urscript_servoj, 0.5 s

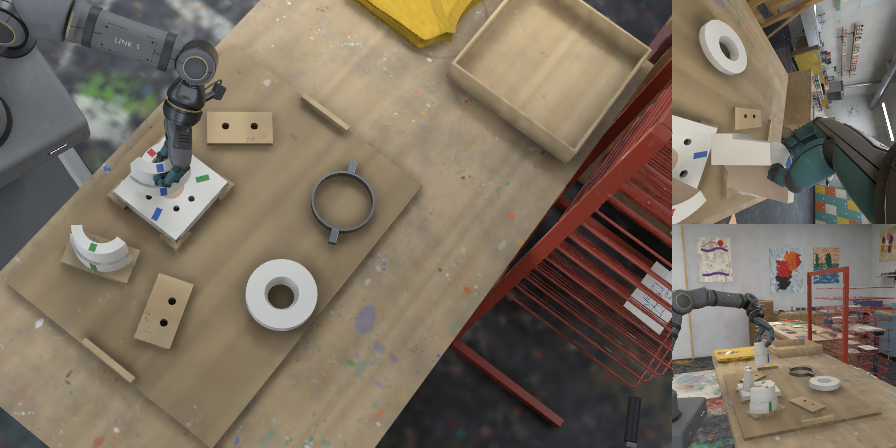R joints -72 25 -32 77 -33 90 57, 416 214 236, -20 -47 -86, 92 -40 0, 16, tips 11 26 104, 17 55 105, 3 54 105. Torso joints 509. Base. Camera 1016 -78 1847, -20 28 -94, 58 80 12
servoj([-1.2495, 0.4358, -0.5520, 1.3374, -0.5788, 1.5733, 0.9965])
rq_move(204)
set_thumb([0.011, 0.026, 0.104])
set_index([0.017, 0.055, 0.105])
set_middle([0.003, 0.054, 0.105])
set_torso([0.509])
set_base([0.000, 0.000, 0.0000])

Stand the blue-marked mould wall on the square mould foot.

servoj([-1.1134, 0.6437, -0.5986, 1.1722, -0.3911, 1.7769, 1.2155])
rq_move(252)
set_thumb([0.014, 0.052, 0.093])
set_index([0.017, 0.037, 0.098])
set_middle([0.004, 0.046, 0.101])
